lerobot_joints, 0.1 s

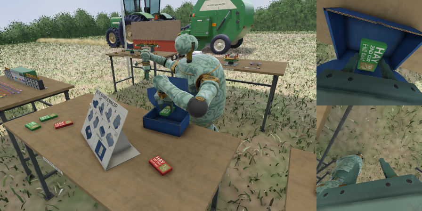R joints 150 97 -108 129 -138 147 -24, 355 -427 166, 1 -1 -100, 1 -100 1, 60. L joints 105 55 -78 133 -102 107 92, 361 163 123, -23 -22 -95, 72 -69 -1, 58. Torso joints 176. Base. Camera 680 1129 623, -24 -88 -42, -96 28 -4
{"right_j1.pos": 149.9, "right_j2.pos": 96.9, "right_j3.pos": -108.2, "right_j4.pos": 129.1, "right_j5.pos": -137.7, "right_j6.pos": 146.7, "right_j7.pos": -24.4, "right_grip.pos": 55, "left_j1.pos": 105.1, "left_j2.pos": 55.2, "left_j3.pos": -77.6, "left_j4.pos": 133.4, "left_j5.pos": -101.7, "left_j6.pos": 107.2, "left_j7.pos": 91.7, "left_grip.pos": 52, "t1.pos": 176.5, "forward.pos": 0.0, "left.pos": 0.0, "turn_left.pos": 0.0}

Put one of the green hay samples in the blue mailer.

{"right_j1.pos": 149.9, "right_j2.pos": 96.9, "right_j3.pos": -108.3, "right_j4.pos": 129.1, "right_j5.pos": -137.6, "right_j6.pos": 146.6, "right_j7.pos": -24.3, "right_grip.pos": 55, "left_j1.pos": 103.0, "left_j2.pos": 55.0, "left_j3.pos": -78.7, "left_j4.pos": 133.8, "left_j5.pos": -103.6, "left_j6.pos": 105.3, "left_j7.pos": 93.0, "left_grip.pos": 50, "t1.pos": 176.4, "forward.pos": 0.0, "left.pos": 0.0, "turn_left.pos": 0.0}
